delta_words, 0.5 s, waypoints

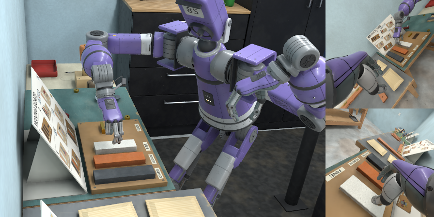R -106 747 1224, 0 100 -1, 42 -1 -91, 48, tips 15 15 124, 24 78 126, 6 78 125, -10 40 66. L 269 494 974, 0 100 0, 100 0 -6, 30, tips 15 -24 124, 21 -69 126, 4 -69 125, -12 -70 122. Base. Camera 834, 4 45 89, 100 -9 0

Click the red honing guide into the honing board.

R left 81 down 1 away 174 ccw 11 open 1t500500500i500500500m500501500r500500501 L right 0 tipaway 0 close 1t500500500i500500500m500500500r500500500 B500500500
